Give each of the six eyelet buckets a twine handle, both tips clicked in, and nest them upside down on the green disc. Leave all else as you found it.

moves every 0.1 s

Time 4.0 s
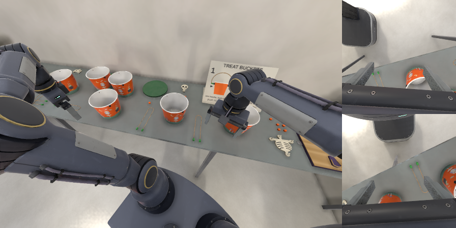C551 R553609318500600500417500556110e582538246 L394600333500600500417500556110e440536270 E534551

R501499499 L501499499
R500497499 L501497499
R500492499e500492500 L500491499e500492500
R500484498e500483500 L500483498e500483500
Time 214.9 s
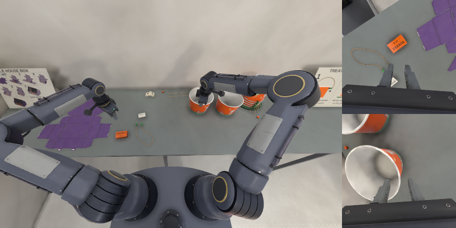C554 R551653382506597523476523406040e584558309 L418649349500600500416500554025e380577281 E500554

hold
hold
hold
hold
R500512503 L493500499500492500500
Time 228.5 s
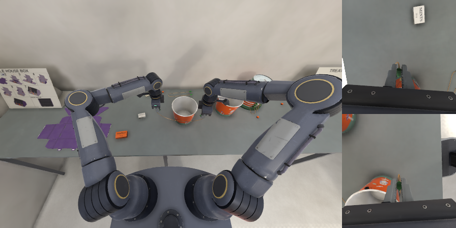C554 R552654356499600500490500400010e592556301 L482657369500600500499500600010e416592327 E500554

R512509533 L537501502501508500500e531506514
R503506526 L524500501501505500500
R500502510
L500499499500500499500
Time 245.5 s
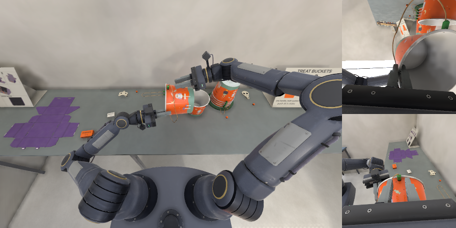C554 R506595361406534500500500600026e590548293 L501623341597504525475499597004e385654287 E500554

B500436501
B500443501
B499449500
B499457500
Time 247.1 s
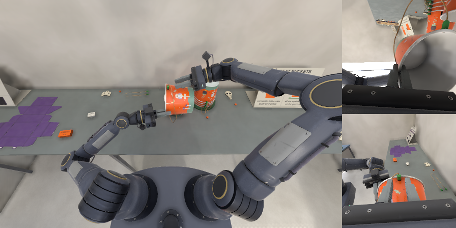C554 R506596361406534500500500600026e590548293 L501623341597504525475499597004e386654287 E500554

hold
hold
R489504498
R479509498501499501500
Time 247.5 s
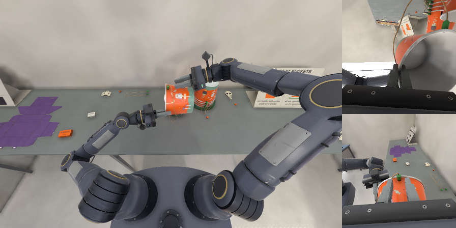C554 R505596361406534500500500600026e589549294 L501623341597504525475499597004e385654287 E500554

R475510498
R479508498
R487504498
hold
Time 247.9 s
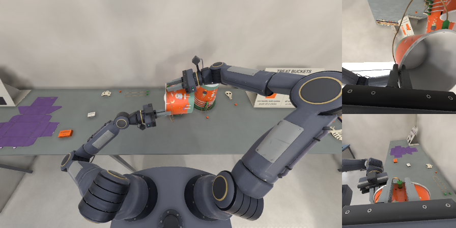C554 R496600360406533499498499600026e588550298 L501623341597504525475499597004e386654287 E500554

hold
R501500499500501500474
hold
hold
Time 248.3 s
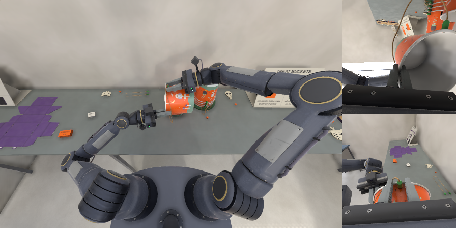C554 R496600361406533500499499600026e588550298 L501623341597504525475499597004e386654287 E500554

hold
hold
hold
hold
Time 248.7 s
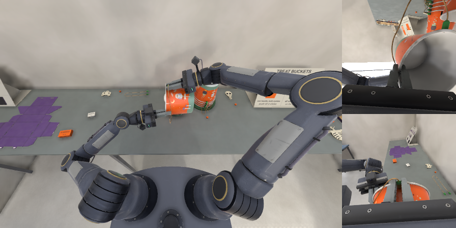C554 R496600361406533500500499600011e588550298 L501623341597504525475499597004e386654287 E500554

hold
hold
hold
L500499499500500500532
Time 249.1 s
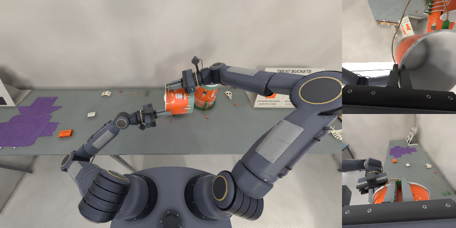C554 R496600361406533500500499600011e588550298 L501623341597504525475499597004e386654287 E500554

hold
hold
hold
hold
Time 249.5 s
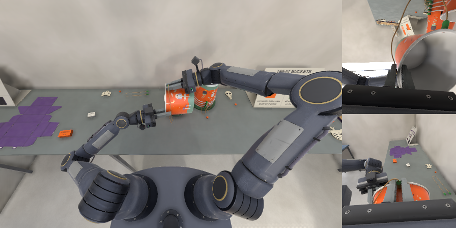C554 R496600361406533500499499600011e588550298 L501623341597504525475499597018e386654287 E500554

hold
hold
hold
hold
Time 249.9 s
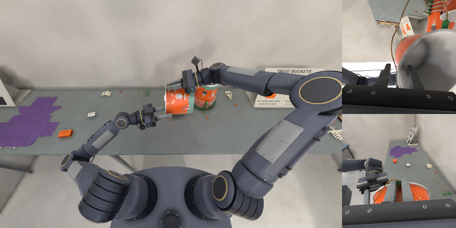C554 R496600361406533500499499600011e588550298 L501623341597504525475499597036e386654287 E500554

hold
L499500499
L484500495
R501499499500499500500 L464499491
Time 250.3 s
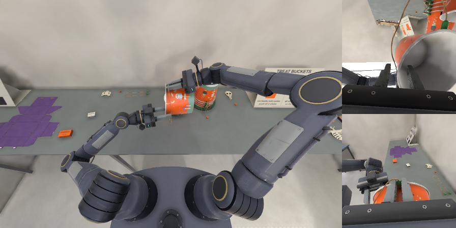C554 R496600361406533500499499600011e587550298 L499623341597504525475499597036e385655285 E500554

R510502497500495496500 L458502492499500505500e488503467
R523507496501491490500 L467506496499501511500
R532511495501488486500 L478510501498503517500
R533511495501486485500 L483511503497503519500
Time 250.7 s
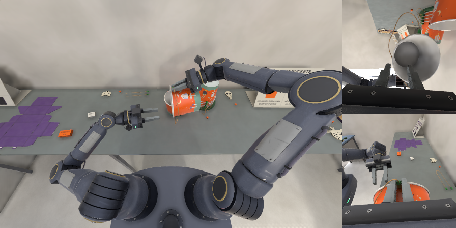C554 R504602360411544490489499599011e587550298 L485625339596517524476497597036e379651276 E500554

R533510495502486485500 L484512504497503520500
R533510495503486486500 L484512504497502519500
R533510494504486486500 L483513504498503520500
R532510495505486486500 L483513505498503520500e495465512
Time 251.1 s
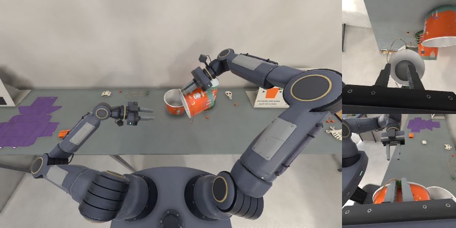C554 R517607358424561476470500595011e585551300 L478631341588543519481495598036e374634280 E500554

R534510496506486486500 L483512505498502521500e497464513
R534510496506486486500 L483512505497502520500
R534510496506486487500 L482512505497502520500
R534509497507486487500 L482512505497503520500
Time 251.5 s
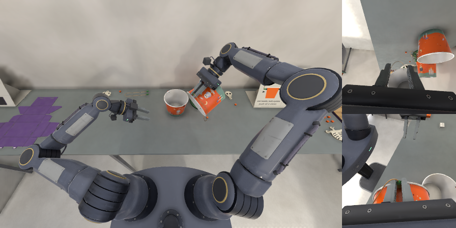C554 R531611357443576469452500587011e584550301 L470636344573567514486495599036e373620284 E500554

R534509497508486487500 L482511504498503520500
R534509498509486488500 L481511505498502520500
R534509498509486489500 L481510504498502520500e508472514
R534509498509486489500 L481510505497502521500
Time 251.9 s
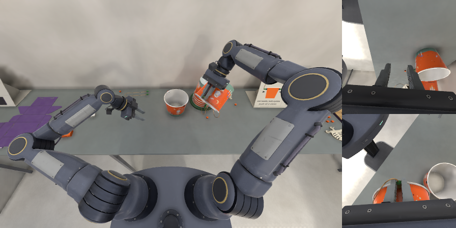C554 R543615357461587469437499578011e584549299 L463640346555583510491495599036e375607289 E500554

R534509498510486489500 L481510505497502520500
R534508499511487489500 L480510505498503520500
R534508500512487490500 L480510504498503520500
R533508500512486491500 L480509505497502521500e515480517
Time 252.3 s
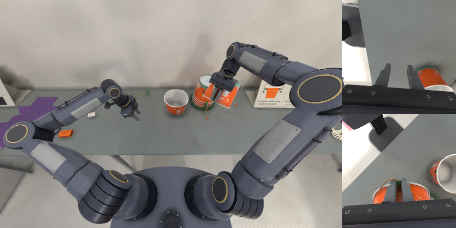C554 R559619356482596478422499562011e585546294 L454646348526597504497497600036e380596295 E500554

R532507500512486492500 L481508505497502520500e515484517
R532507501512487492500 L481508505498502519500e516487517
R533507501513487492500 L486505503499502514500e511489511
R533507501513487493500
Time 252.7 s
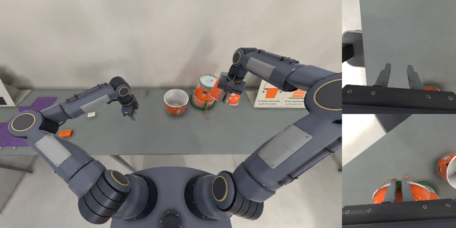C554 R572623357496600492411500545011e586543287 L447649351501600500500500600036e385590301 E500554

R531506500514486494500
R531506501514486494500
R531506501514486495500
R530506501514487496500
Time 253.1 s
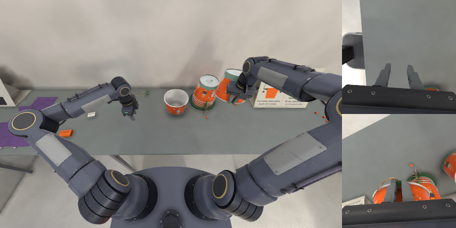C554 R585626358503599512404500527011e588540278 L447649351500600500500500600036e386590301 E500554

R530506501514487497500
R530506501515487498500
R530505502515487498500
R528505501514487499500
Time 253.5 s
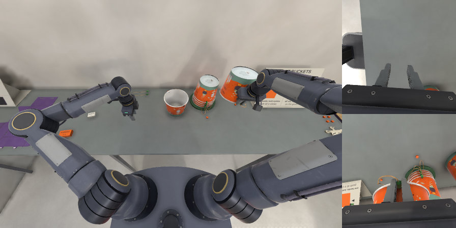C554 R597628359502595532400500508011e589539270 L447649351500600500500500600036e386590301 E500554

R519503500510491499500
R509501500
R500499499501499500500
hold
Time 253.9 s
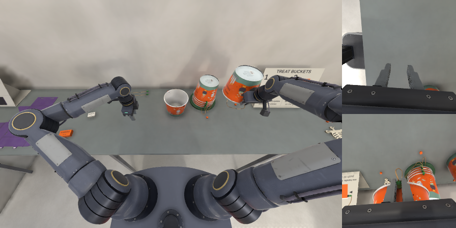C554 R602629360500591540400500500011e590539267 L447649351500600500500500600036e386590302 E500554

R500499499
hold
hold
hold
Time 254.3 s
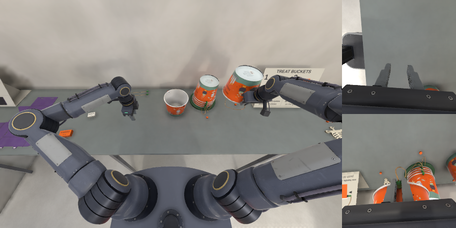C554 R602629360500592540400500500011e590539267 L447649351500600500500500600036e386590301 E500554

hold
hold
hold
hold
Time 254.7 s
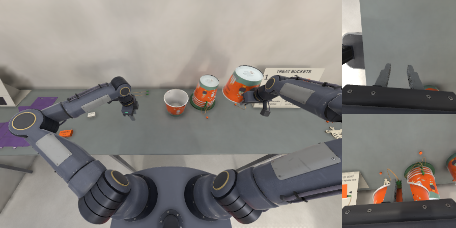C554 R602629360500592540400500500011e590539267 L447649351500600500500500600036e386590301 E500554

hold
hold
R494501520e509509516
R488502542
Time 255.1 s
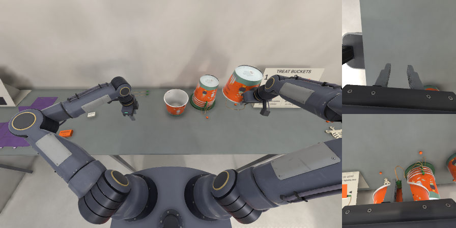C554 R601629362500591540400500500011e592540270 L447649351500600500500500600036e386590302 E500554

R484504555
R484504556501500500500
R486506554
R488507551
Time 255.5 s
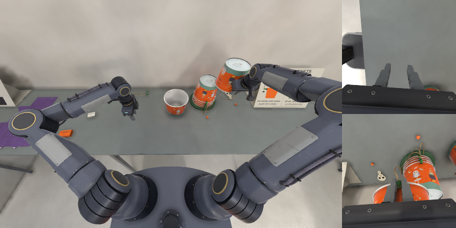C554 R595632385499592540400499500011e594549288 L447649351500600500500500600036e386590301 E500554

R485508547
R481508537
R471506523
R462503510
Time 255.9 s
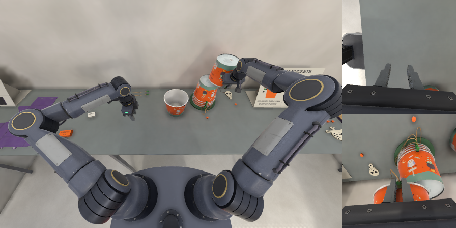C554 R587636400499592540400499500011e591556302 L447649350500600500500500600036e385590301 E500554

R457502502
R459506499
R472520498
R487533498
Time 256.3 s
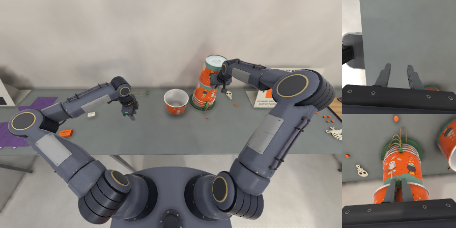C554 R571639401500591541400500500011e585555306 L447649351500600500500500600036e386590301 E500554

R496540497e503515513
R498542497e503517514
R499544497
R498541498
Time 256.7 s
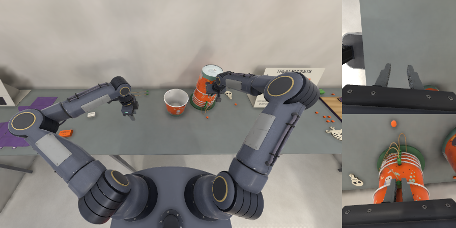C554 R570657401499591540400500500011e585561312 L447648351500600500500500600036e386590301 E500554

R499534498
R499524499
R500518498
R500513499
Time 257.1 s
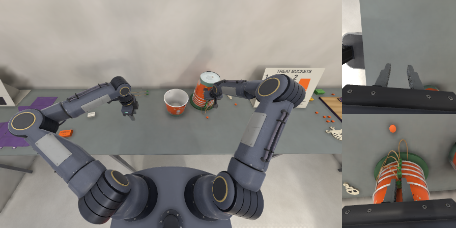C554 R570669400499591540400500499011e584566316 L447648351500600500500500600036e386590301 E500554

R500507499
hold
hold
hold
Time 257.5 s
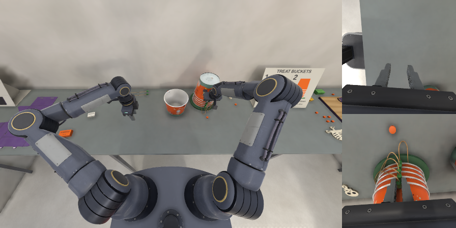C554 R570671400500591541400500499011e583567317 L447648351500600500500500600036e386590301 E500554

hold
hold
hold
hold
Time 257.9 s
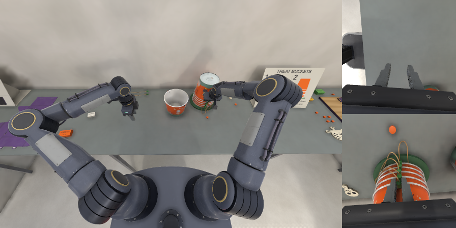C554 R570670400500591541400500500011e583567317 L447649351500600500500500600036e386590301 E500554

hold
hold
hold
hold
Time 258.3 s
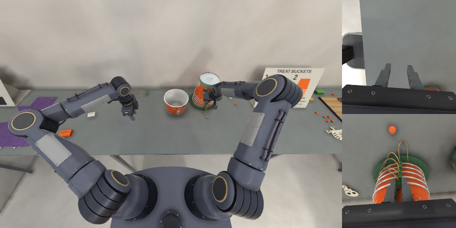C554 R570670400499591541400500500011e583567317 L447648351500600500500500600036e386590301 E500554

hold
R500500499500500500515
hold
hold
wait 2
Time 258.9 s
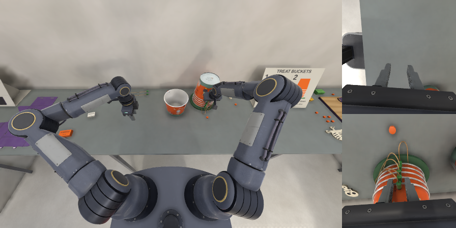C554 R569671400499591541400500500026e583567317 L447649351500600500500500600036e386590301 E500554

hold
hold
hold
R500498499
R501491491
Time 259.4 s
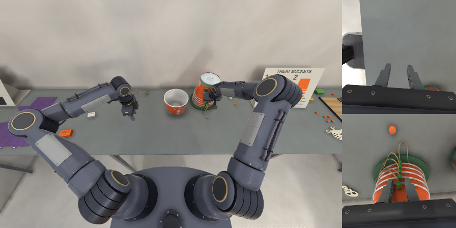C554 R569670400499591541400500500026e583567317 L447648351500600500500500600036e386590301 E500554

R501481479500500500508
R499475468500498500500
R495474461499496499500
R490477456498492497500
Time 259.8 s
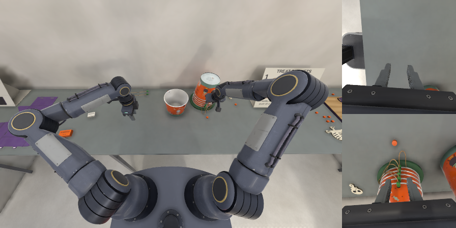C554 R568661387499592540400501496034e584557308 L447648351500600500500500600036e386590301 E500554

R485479450496488495500
R482480446495485494500
R481480445495484494500
R481480446496485494500
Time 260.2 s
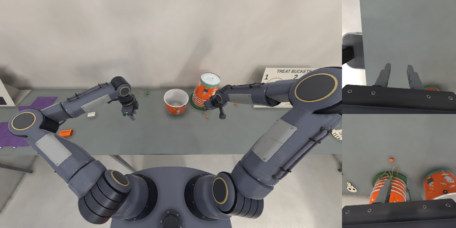C554 R561653366499594535403508475034e583545294 L447649351500600500500500600036e386590301 E500554

R480480446495485494500
R487486461496489496500
R494494482
hold
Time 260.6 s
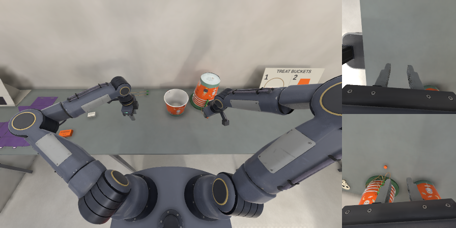C554 R557648354499595531408511463034e582539283 L447648351500600500500500600036e386590302 E500554

hold
hold
B500505500
B500518500
